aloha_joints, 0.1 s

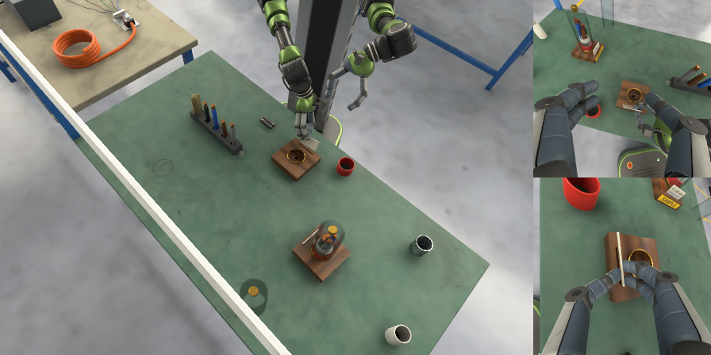R joints -37 10 74 25 -68 35, 515 144 72, 63 33 -70, 77 -35 53, 0, tips 0 -7 145, 12 7 146, -12 8 146. L joints 21 -13 125 59 -93 53, 502 221 283, 75 -15 -64, -19 -98 0, 64, tips 0 41 145, 12 -40 146, -12 -40 146. Torso joints 814. Base. Camera 1268 291 1039, -47 -19 -86, -40 91 3
[0.369, -0.223, 2.182, 1.034, -1.616, 0.918, 0.50, 0.000, 0.041, 0.145, 0.012, -0.040, 0.146, -0.012, -0.040, 0.146, -0.653, 0.170, 1.285, 0.430, -1.179, 0.608, 0.00, 0.000, -0.007, 0.145, 0.012, 0.007, 0.146, -0.012, 0.008, 0.146, 0.814, 0.000, 0.000, 0.000]

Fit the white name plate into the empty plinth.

[0.368, -0.225, 2.184, 1.034, -1.617, 0.918, 0.51, 0.000, 0.041, 0.145, 0.012, -0.040, 0.147, -0.012, -0.040, 0.147, -0.648, 0.173, 1.277, 0.442, -1.181, 0.600, 0.00, 0.000, 0.007, 0.137, 0.012, -0.005, 0.140, -0.012, -0.005, 0.140, 0.814, 0.000, 0.000, 0.000]
